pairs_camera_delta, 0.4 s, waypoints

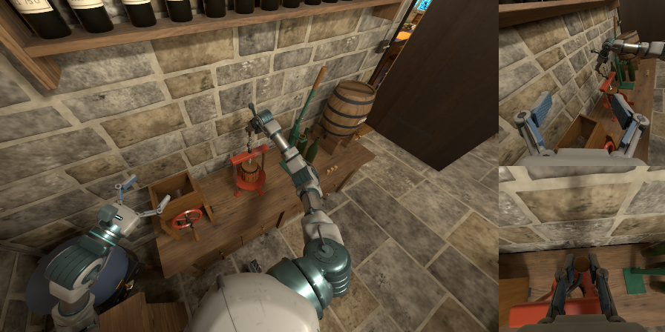R 2 -212 966, -30 -1 95, 89 -36 28, 24. L -280 60 491, 37 -68 63, 82 55 12, 96. Base. Camera 1698, 0 -62 -79

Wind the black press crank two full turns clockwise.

R: position x=+86 y=+23 z=-19 rotation rx=-0.3 ry=-0.2 rz=-0.4 grip=-23 | L: position x=+2 y=+1 z=-2 rotation rx=+0.1 ry=-0.1 rz=+0.0 | base forward=+0 left=+1 turn_left=+0.0
